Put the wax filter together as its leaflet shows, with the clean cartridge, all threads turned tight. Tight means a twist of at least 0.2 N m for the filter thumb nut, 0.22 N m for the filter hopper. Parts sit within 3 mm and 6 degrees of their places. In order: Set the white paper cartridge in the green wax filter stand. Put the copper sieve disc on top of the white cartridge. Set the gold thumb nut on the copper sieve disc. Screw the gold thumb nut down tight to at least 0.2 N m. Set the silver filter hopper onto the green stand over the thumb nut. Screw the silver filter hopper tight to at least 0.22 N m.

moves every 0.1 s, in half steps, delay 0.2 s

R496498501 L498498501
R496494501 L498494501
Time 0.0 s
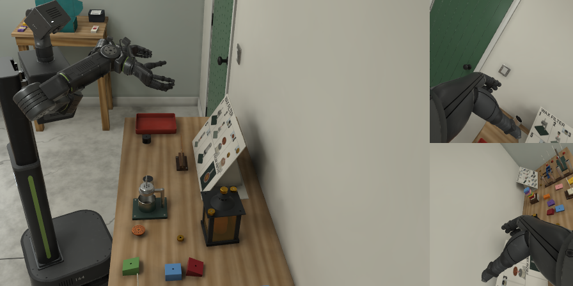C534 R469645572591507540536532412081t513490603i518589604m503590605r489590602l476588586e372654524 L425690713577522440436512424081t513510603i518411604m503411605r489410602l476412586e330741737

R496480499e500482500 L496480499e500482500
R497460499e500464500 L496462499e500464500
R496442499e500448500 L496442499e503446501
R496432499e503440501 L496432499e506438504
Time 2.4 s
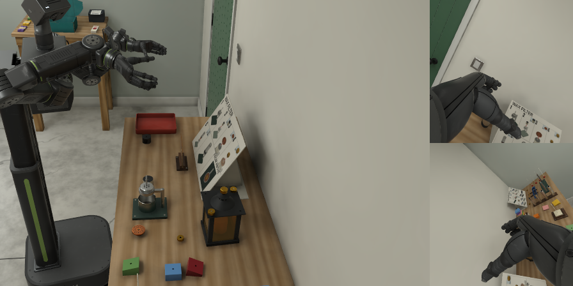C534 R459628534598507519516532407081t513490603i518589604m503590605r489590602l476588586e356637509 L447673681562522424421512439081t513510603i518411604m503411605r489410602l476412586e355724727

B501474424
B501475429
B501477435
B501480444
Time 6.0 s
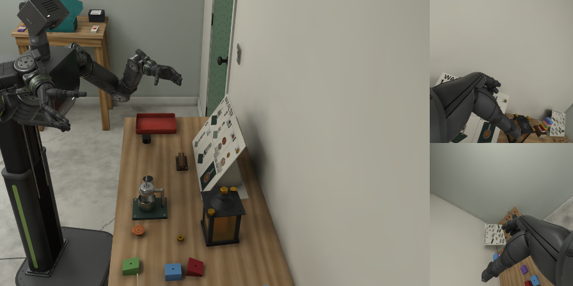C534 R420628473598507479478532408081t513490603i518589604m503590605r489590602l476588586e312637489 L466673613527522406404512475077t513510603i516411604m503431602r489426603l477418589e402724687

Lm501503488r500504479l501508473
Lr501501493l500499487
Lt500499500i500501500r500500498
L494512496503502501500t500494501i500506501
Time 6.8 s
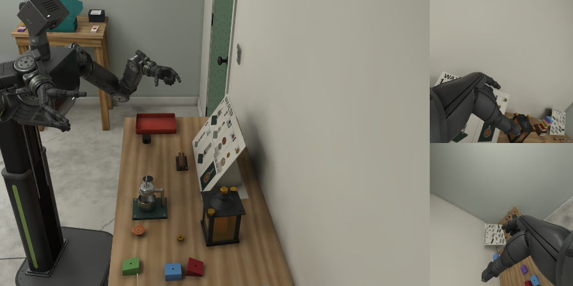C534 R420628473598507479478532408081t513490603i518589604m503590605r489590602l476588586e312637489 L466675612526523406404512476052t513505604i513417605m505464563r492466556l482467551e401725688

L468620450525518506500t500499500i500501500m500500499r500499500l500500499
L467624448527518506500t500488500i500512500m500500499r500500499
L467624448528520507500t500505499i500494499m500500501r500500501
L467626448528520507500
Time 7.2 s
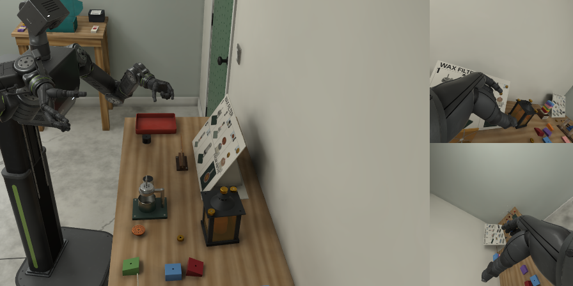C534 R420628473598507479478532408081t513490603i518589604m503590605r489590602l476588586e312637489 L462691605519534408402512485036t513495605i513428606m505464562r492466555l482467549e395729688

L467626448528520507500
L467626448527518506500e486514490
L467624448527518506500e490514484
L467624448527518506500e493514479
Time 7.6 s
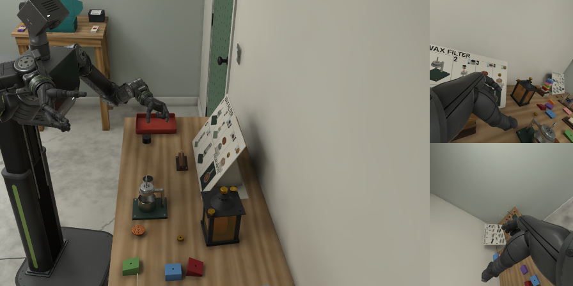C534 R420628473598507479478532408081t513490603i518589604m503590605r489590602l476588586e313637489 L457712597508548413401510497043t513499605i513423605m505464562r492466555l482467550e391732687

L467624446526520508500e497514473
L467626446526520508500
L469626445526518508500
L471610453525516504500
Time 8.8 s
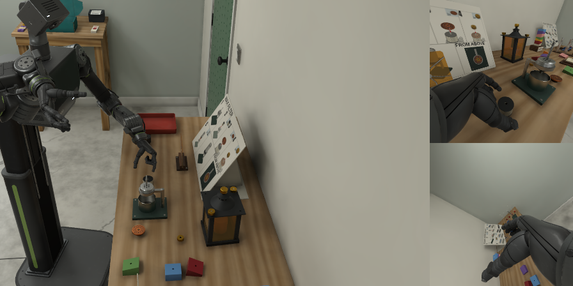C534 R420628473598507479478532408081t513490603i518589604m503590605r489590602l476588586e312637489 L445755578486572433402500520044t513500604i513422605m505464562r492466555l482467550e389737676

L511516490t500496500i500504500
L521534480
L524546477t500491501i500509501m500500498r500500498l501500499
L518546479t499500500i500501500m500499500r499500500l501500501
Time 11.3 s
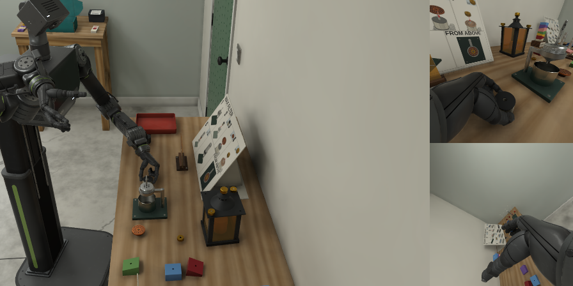C534 R420628473598507479478532408081t513490603i518589604m503590605r489590602l476588586e312637489 L449767573486573433402500520025t512486605i513435606m505463562r492466556l482467550e390739670

Lt501492498i501512497m500500498r500500498l500500498
L499496503t501487497i502516496m500500497l501500498
L499486503t501485497r500500497
L499472503t501482497i502515497m500500497l501499498
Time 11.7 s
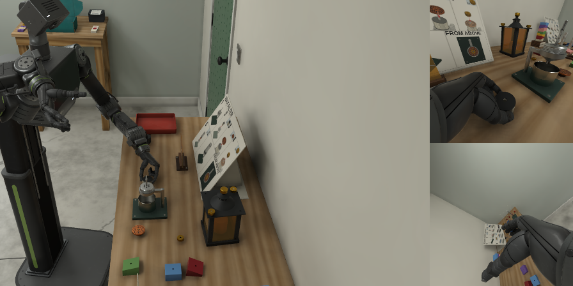C534 R420628473598507479478532408081t513490603i518589604m503590605r489590602l476588586e312637489 L449767573486573433402500520023t512486605i513438606m505463562r492466556l482467550e390739670

L499454498r500500498
L501434491m500500497r500500498l500500498e522490497
L507408472e539488478
L512388454i501516496m500500497r500500498l500500498e553484457
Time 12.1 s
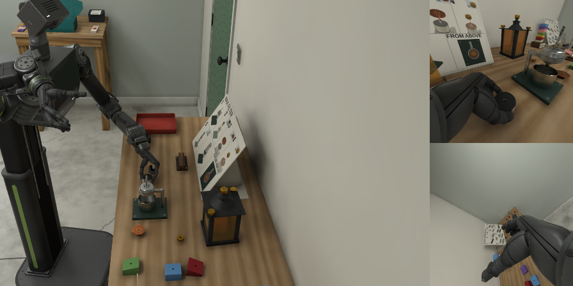C534 R420628473598507479478532408081t513490603i518589604m503590605r489590602l476588586e312637489 L449763573486573433402500520022t513486605i513439606m506463558r492466552l483467547e390739670

L513384445e557482443
L513388445t501484497m500500498r500500498l500499498e557478438
L512390447e566466446
L512392447e585446458
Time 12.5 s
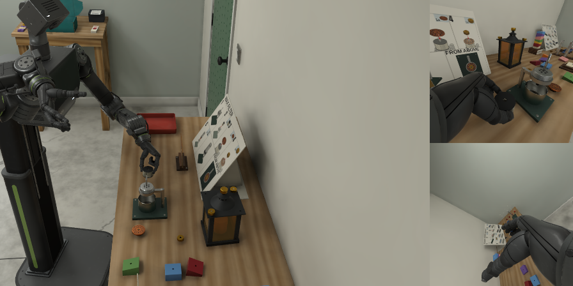C534 R420628473598507479478532408081t513490603i518589604m503590605r489590602l476588586e312637489 L451748567486573433402500520022t513485605i512439606m506463555r492466550l482467545e397737665

L514398447i503516496m500499499r500499499l500499499e595430468
L515412444e593422468
L515436444e569436462
L513456445e545456453
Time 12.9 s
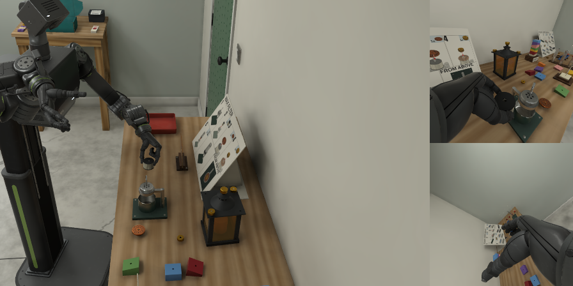C534 R420628473598507479478532408081t513490603i518589604m503590605r489590602l476588586e312637489 L453731558486573433402500520022t513485605i512439605m506463554r492466549l482466544e409730657

L509476459t501485497r500499499e523476463
hold
hold
Lt501483496r499499499
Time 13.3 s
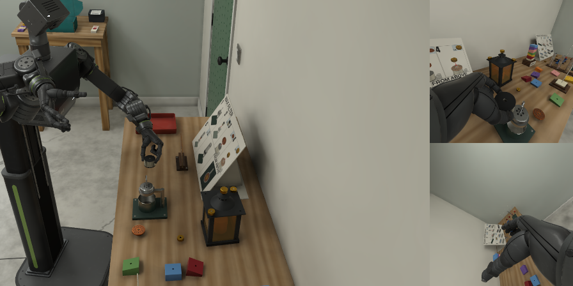C534 R420628472598507479478532408081t513490603i518589604m503590605r489590602l476588586e312637489 L456723549486573433402500520022t513486605i513439605m506462553r492465548l482465543e418721651

hold
hold
L495500479t501484497
L492500456
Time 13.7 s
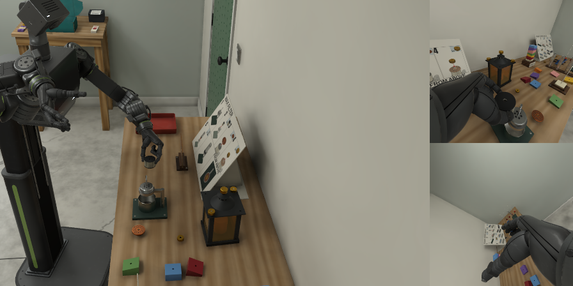C534 R420628473598507479478532408081t513490603i518589604m503590605r489590602l476588586e312637489 L456722548486573433402500520022t512486604i513439605m506462553r491464547l482465543e419721650

L489502436
L488502432501500502500
L490504451
L493506473
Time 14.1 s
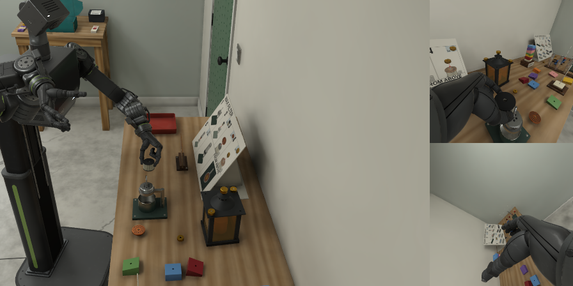C534 R420628473598507479478532408081t513490603i518589604m503590605r489590602l476588586e312637489 L455722543486573433402500520022t512486604i513439605m506462553r491464547l482465543e419720645

L496508493
L498508501
L499510503
L499512503
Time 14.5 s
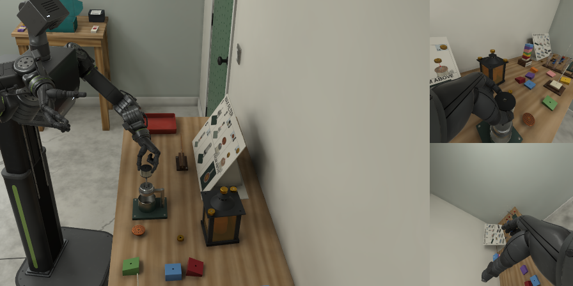C534 R420628472598507479478532408081t513490603i518589604m503590605r489590602l476588586e312637489 L454724536485573433402499520022t512486604i513439605m506462553r491464547l482465543e418720639

L499516503
L499520503
L497524503
L497530503
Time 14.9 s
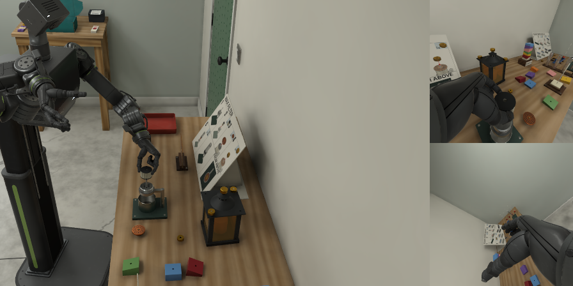C534 R420628473598507479478532408081t513490603i518589604m503590605r489590602l476588586e312637489 L454726536485573433402499520022t512486604i513439605m506462553r491464547l482465543e417721639

L497534503
L497536503e493508504
L499532503
L499530503
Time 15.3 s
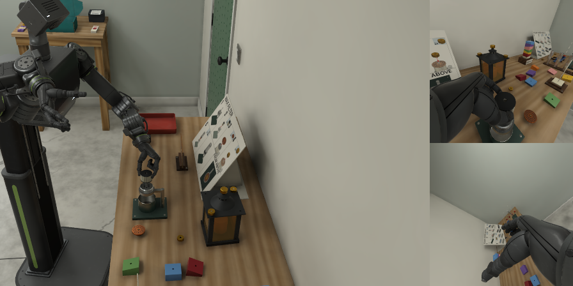C534 R420628473598507479478532408081t513490603i518589604m503590605r489590602l476588586e312637489 L454730536485573433402499520022t512486604i513439605m506462553r491464547l482465543e416722640

L499524503
L499518503
L499510503
hold
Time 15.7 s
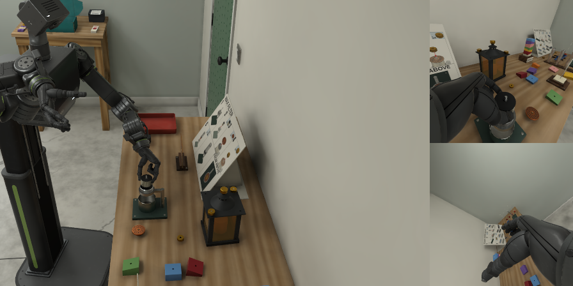C534 R420628473598507479478532408081t513490603i518589604m503590605r489590602l476588586e312637489 L454736536485573433402499520022t512486604i513439605m506462553r491464547l482465543e415724641

hold
hold
Lt500488498i501512497
L497496503t500496500i500504500
Lt500501500i500499500
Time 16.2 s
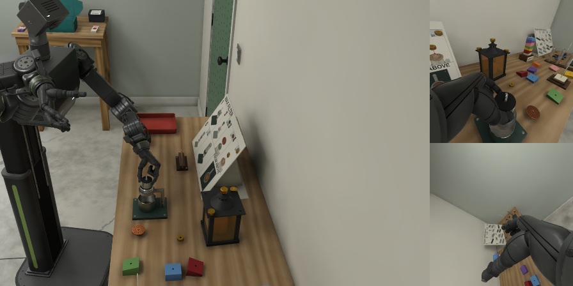C534 R420628473598507479478532408081t513490603i518589604m503590605r489590602l476588586e312637489 L454737536485573433402499520023t512486604i513439605m506462553r491464547l482465543e414724641

L497492503t500501500i500499500
L499482504t500501500i500498500
L499468509t500502500i500498500
L499450522500498500500t500505500i500493500m500500501r500501501l500500501
L499436540t500508500i500490500m500501505l500500502
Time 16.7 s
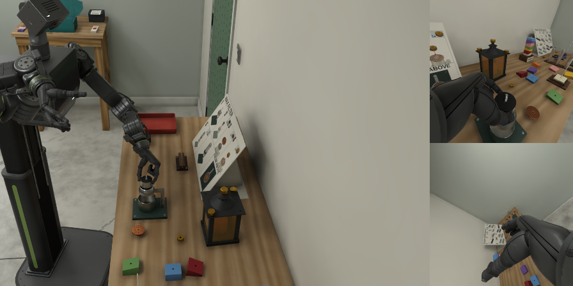C534 R420628473598507479478532408081t513490603i518589604m503590605r489590602l476588586e312637489 L454736536485573433402499520026t512488605i513437606m506462553r491464547l482465543e415724641

L499436570499496498500t500505500m500500505r500501505l500501503e521486554
L497444598497496499500m500500505r500501504l501502505e527478590
L496452620497494499500m500500505e521478611
L495458628498494501500r501501503l500500502e508482618
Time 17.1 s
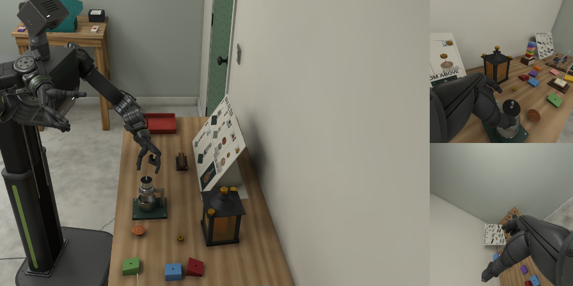C534 R420628472598507479478532408081t513490603i518589604m503590605r489590602l476588586e312637489 L454727543487573433402499519037t512495605i513427606m506463558r491465550l481466545e417722644

L495460633498494501500l500500501e495484616
L495460633498494501500r500500502l500500501
L495460633498494501500r500500502l501501502
L495460633498492501500
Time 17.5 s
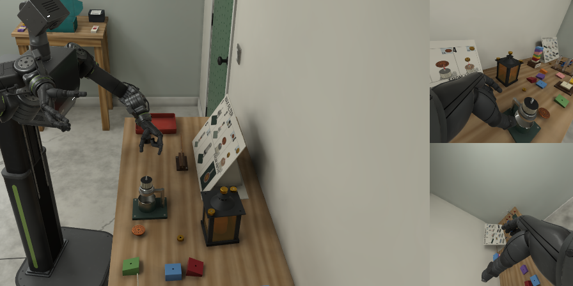C534 R420628473598507480478532408081t513490603i518589604m503590605r489590602l476588586e312637489 L455720563490572431401500515037t512495605i513427606m506463562r492467554l482467549e419720662

L495462633498492501500r500500501
L494462631
L494468614500494500500e463462601
L495474590
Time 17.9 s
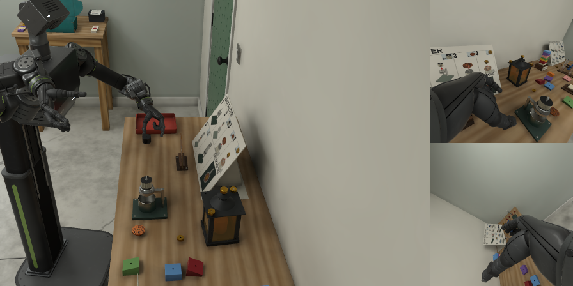C534 R420628473598507480478532408081t513490603i518589604m503590605r489590602l476588586e312637489 L454713584493571430401500510037t512495605i513427606m506463562r492467555l482468550e415717680

L496482556
L498492530
hold
hold
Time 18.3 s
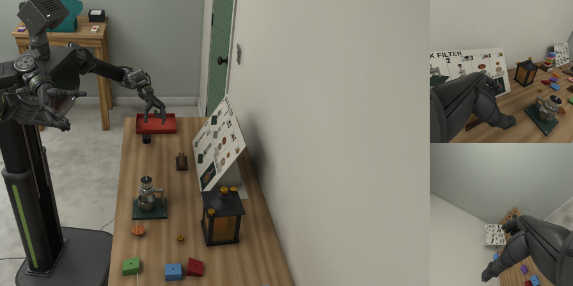C534 R420628473598507479478532408081t513490603i518589604m503590605r489590602l476588586e312637489 L454710597495571430400500508037t512495605i513427606m506463562r492467555l482468550e410712694

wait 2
Rm500499500
Ri498500500m500487500r500493501l500499501
Ri497500500m500460488r500468497l501483506 L498498501
Ri496500500m501454471r501447475l505456499
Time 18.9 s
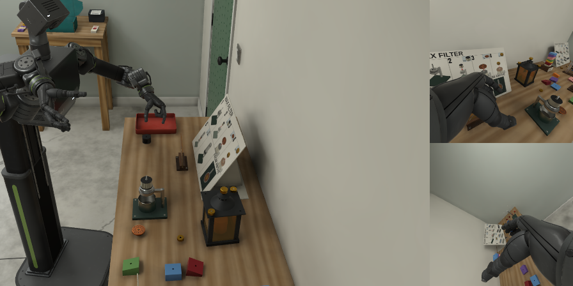C534 R420628473598507479478532408081t513490603i518589604m503590605r489590602l476588586e312637489 L454709598494571430400500508037t512495605i513427606m506463562r492467555l482468550e409711696

Ri497500500m502465461r502455458l506448476
Rm502485470r501478462l504465460
Rl501489467
Rm500499495l500499487
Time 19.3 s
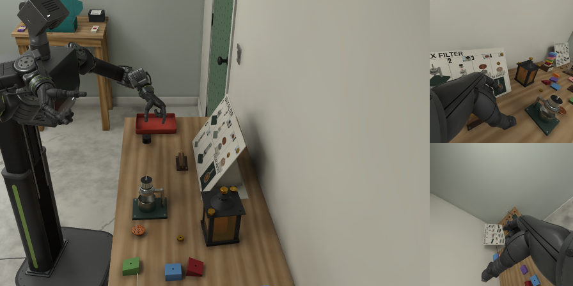C534 R420628473598507479478532408063t513490603i514589604m504541578r491538579l481544584e312637489 L454709598494571430400500508037t512495605i513427606m506463562r492467555l482468550e409711695

Rr500500498l500501496
R501502504502498499500m500500499r500500498
R517516513512492498500l500501498e512502492
R548542534534480495500r500500498e530500481
